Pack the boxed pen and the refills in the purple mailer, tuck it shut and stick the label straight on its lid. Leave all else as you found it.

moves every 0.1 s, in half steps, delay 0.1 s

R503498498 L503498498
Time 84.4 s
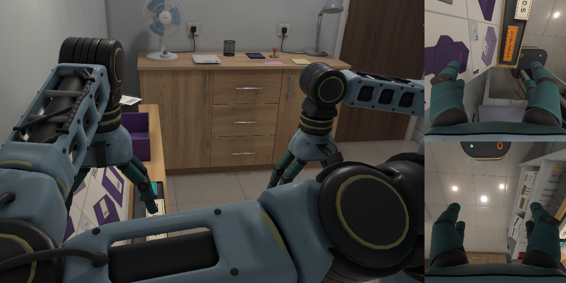C526 R548600409500600500403500476112t519434631i519566631m481566631r481434631e625555412 L461586371500600500597500524112t519566631i519434631m481434631r481566631e464556299

B501499501
B503496504
B506492509
R503500501 B510489513
B513485518
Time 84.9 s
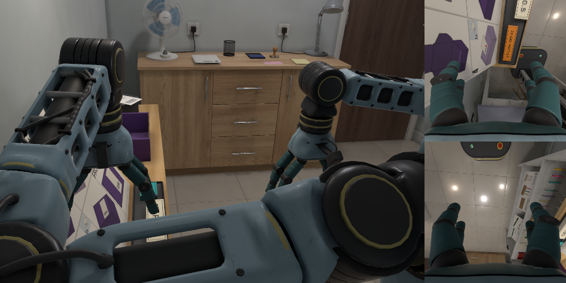C526 R549600410500600500403500474112t519434631i519566631m481566631r481434631e625555416 L462586371500600500597500526112t519566631i519434631m481434631r481566631e467556300

B516481522
B519477526
B523474530
B526470535
B529467539
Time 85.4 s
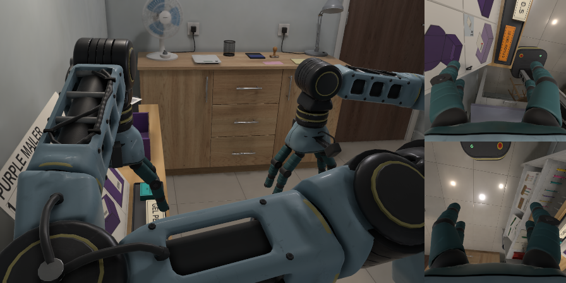C526 R548600420500600500407500463112t519434631i519566631m481566631r481434631e623555432 L467586371500600500593500537112t519566631i519434631m481434631r481566631e478556301

B531464542
B534461545
B537459549
B539456552
R503500501 B541454555
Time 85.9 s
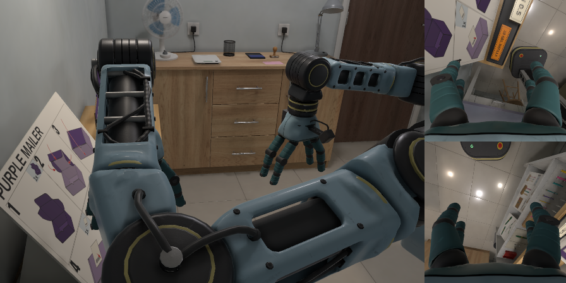C526 R546600433500600500414500449112t519434631i519566631m481566631r481434631e618555458 L473585372500600500586500551112t519566631i519434631m481434631r481566631e497556305

B544452558
B546450560
B548448562
B549446564
B550445566
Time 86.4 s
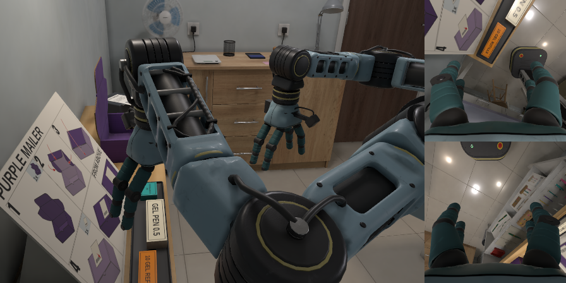C526 R539600453500600500429500430112t519434631i519566631m481566631r481434631e604555491 L483586376500600500571500570112t519566631i519434631m481434631r481566631e520556315

B551444567
B552443568
B553443569
B553443569
B553442569
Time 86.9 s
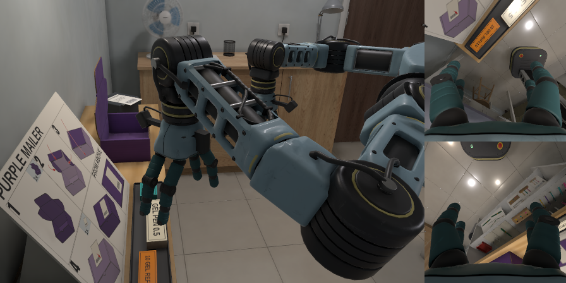C526 R527600471500600500448500415112t519434631i519566631m481566631r481434631e581555524 L491586382500600500552500585112t519566631i519434631m481434631r481566631e542556332

B553442569
L503498501 B553443569
B553444568
B552444567
B550445566
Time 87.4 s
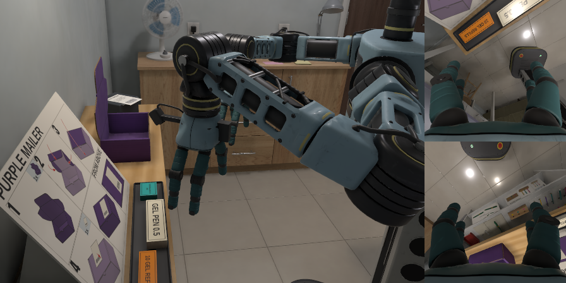C526 R512600484500600500468500405112t519434631i519566631m481566631r481434631e550555549 L497586390500600500532500595112t519566631i519434631m481434631r481566631e560556354

B549446564
B547448562
B546450560
B544452558
B542454555
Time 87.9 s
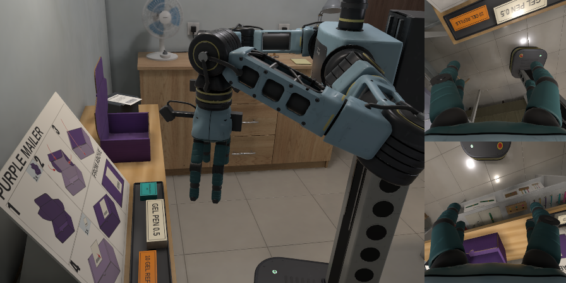C526 R494600493500600500492500400112t519434631i519566631m481566631r481434631e517555565 L502586399500600500508500600112t519566631i519434631m481434631r481566631e570556377

B539456552
B537458549
B534461546
B531464542
B529467538
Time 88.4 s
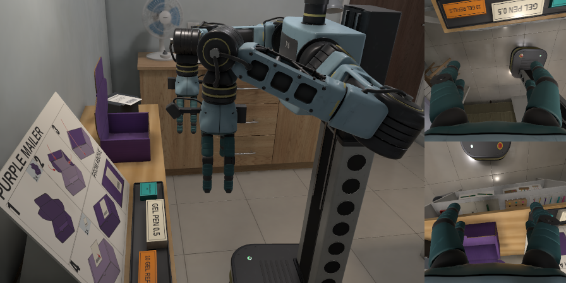C526 R480600498500600500509500400112t519434631i519566631m481566631r481434631e490555573 L504586406500600500491500600112t519566631i519434631m481434631r481566631e575556397

B526471535
B523474531
B519477526
B516481522
B513485518
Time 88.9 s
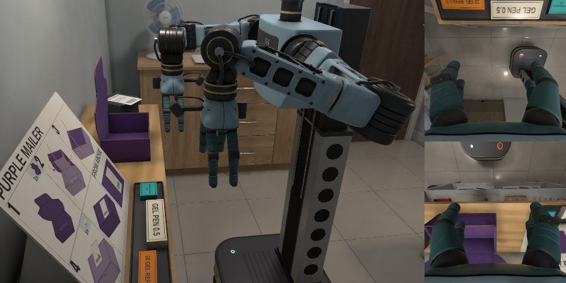C526 R472600499500600500518500402112t519434631i519566631m481566631r481434631e473555575 L504586410500600500482500598112t519566631i519434631m481434631r481566631e576556409

B510488514
B506492509
B503496504
hold
hold
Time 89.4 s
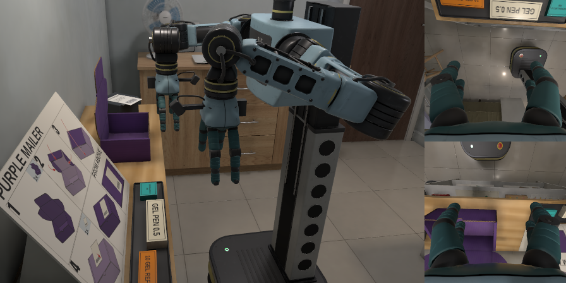C526 R469600499500600500521500402112t519434631i519566631m481566631r481434631e468555575 L504586411500600500479500598112t519566631i519434631m481434631r481566631e576556412

hold
hold
hold
R502506503e501506497 L502504503e500506500
R502520503e501522497 L502520503e500520500
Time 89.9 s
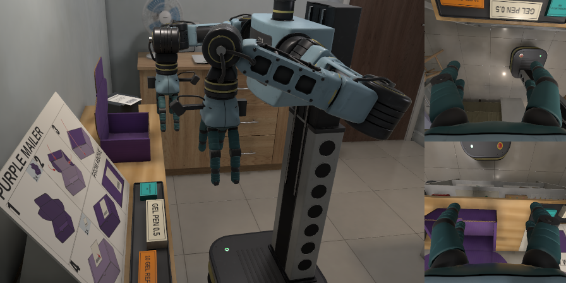C526 R469601499500600500521500402112t519434631i519566631m481566631r481434631e468556575 L504586411500600500479500598112t519566631i519434631m481434631r481566631e576556412

R501540502e501538497 L503538501e500536500
R501556502e501552497 L501556502e500550500
R501562502e501560497 L501562502e500556500
R501562502e501562497 L501562502e500558500
R502554503e501558497 L502552503e497558499
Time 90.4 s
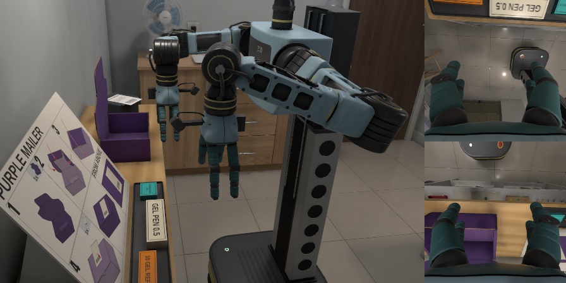C526 R469610499500600500521500402112t519434631i519566631m481566631r481434631e468565575 L504596411500600500479500598112t519566631i519434631m481434631r481566631e576565412

R502538503e501544497 L502536503e496546497
hold
hold
hold
hold
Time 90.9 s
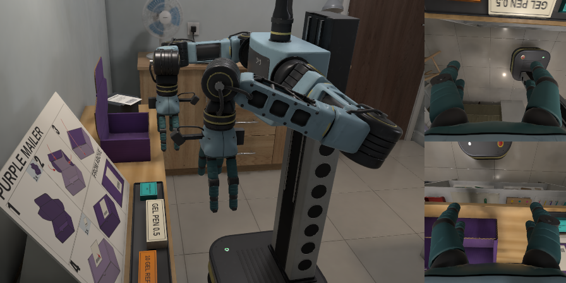C526 R469615499500600500521500402112t519434631i519566631m481566631r481434631e468570575 L504600411500600500479500598112t519566631i519434631m481434631r481566631e576571412

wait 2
L499500503
L495502503499500503500
L489504504498500505500
L481506506498502508500
L475506509496502509500e490504499
L467506511495502512500e486506499
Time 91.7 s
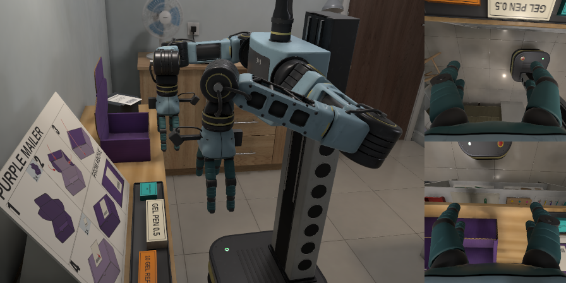C526 R469615499500600500521500402112t519434631i519566631m481566631r481434631e468570575 L502601411498600500479500598112t519566631i519434631m481434631r481566631e575571412

L461508513494504515500e483510498
L453508515494504517500
L447510516493506520500
L442508519492506523500e483502498
L437506519491506525500e483504498
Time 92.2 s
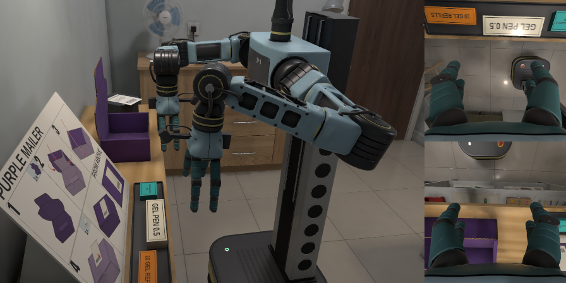C526 R469615499500600500521500402112t519434631i519566631m481566631r481434631e468570575 L493603413488599496482502598112t519566631i519434631m481434631r481566631e572571411

L435502523491508528500e483508498
L430500523490508531500e485498497
Re502502499 L428498527489510534500e483498498
Re501504497 L424494529487512535500e483496498
L424490531488514536500e483496498
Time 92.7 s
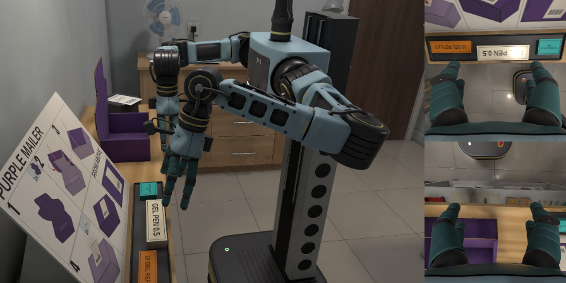C526 R469615499500600500521500402112t519434631i519566631m481566631r481434631e468571575 L479604417470595490486506599112t519566631i519434631m481434631r481566631e568571411

L425486533487514539500e487494498
R503498501 L427482534487516539500e489490497
L431480536488516541500e489492497
L434476537488518541500e494492497
L439472539489518543500
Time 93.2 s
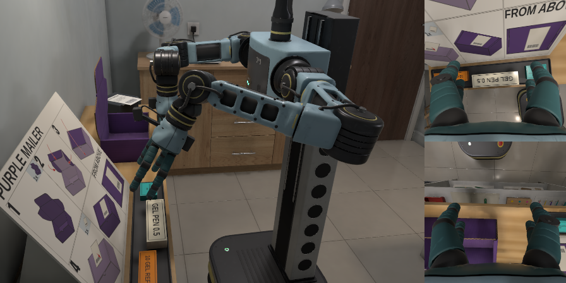C526 R469615499500600500521500402112t519434631i519566631m481566631r481434631e468571575 L464601423447583486494512599112t519566631i519434631m481434631r481566631e566568410

L445470540492520543500
L450470542492522543500e507482501
L457470542494522542500e512478500
L465470545496524541500e514476501
L472468548498526542500e519476501
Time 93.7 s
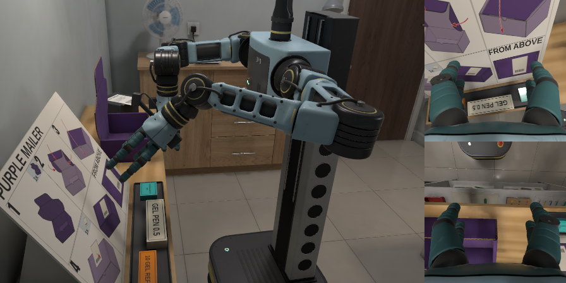C526 R469615499500600500521500402112t519434631i519566631m481566631r481434631e468571575 L452595431423563492504518598112t519566631i519434631m481434631r481566631e567565410

L478462551500530546500e524482502
L482450554498538554500e530488504
L487430551494550567500e537494505
L498408545486560581500
L516392537477564593500
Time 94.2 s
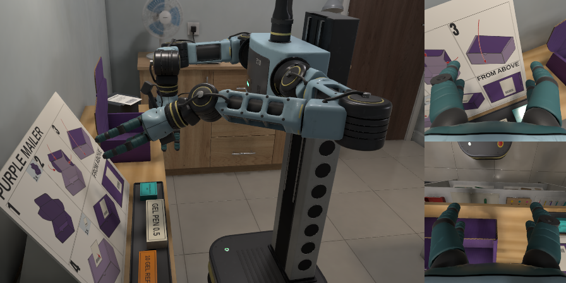C526 R469615499500600500521500402112t519434631i519566631m481566631r481434631e468571575 L447584440405529513521526594112t519566631i519434631m481434631r481566631e573562411

L543388528469562600500e549550509
L570386523464558607500e544544510
L598382516463554619500e543536515
L623394507465544622500e537530513
Re502504499 L646416510461540623500e530530513
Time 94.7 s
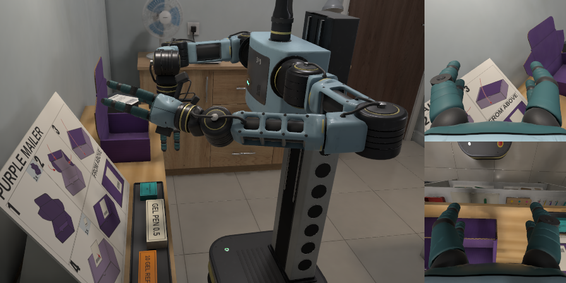C526 R469615499500600500521500402112t519434631i519566631m481566631r481434631e468571575 L458564445413479545526558577112t519566631i519434631m481434631r481566631e583569414

L662444527449540627500e517532509
L669482561424546634500e497530502
L652532591398550633500e475518491
L618576604378552621500e449504483
L579608591370552607500e437490478
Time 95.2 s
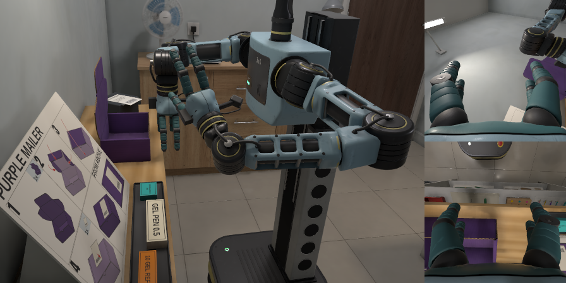C526 R470615499500600500521500402112t519434631i519566631m481566631r481434631e468571575 L489557455464456582478590538112t519566631i519434631m481434631r481566631e583574415

L546624561369550594500e430478477
L524628526372548583500e432472481
L507622492378548573500
L496608461385546564500
L485590437389546555500
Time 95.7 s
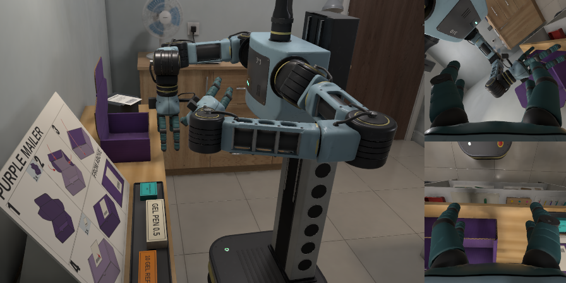C526 R469615499500600500521500402112t519434631i519566631m481566631r481434631e468571575 L497583464503528596429568482112t519566631i519434631m481434631r481566631e571569411

L477570419397542549500
L473552407402540541500
L469532400408536533500
Re499500498 L470514398414530527500e468464500
L470498402423526522500e474460503
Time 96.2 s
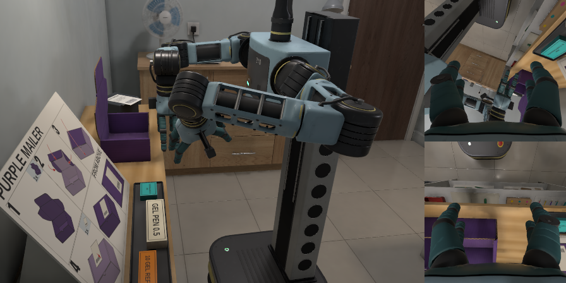C526 R469615499500600500521500402112t519434631i519566631m481566631r481434631e468571575 L493597446508582556407527474112t519566631i519434631m481434631r481566631e563563410

L473486407430522518500e476464502
L476478417438518516500
L481474428447516511500
L483474441455512509500
L486476455464508506500
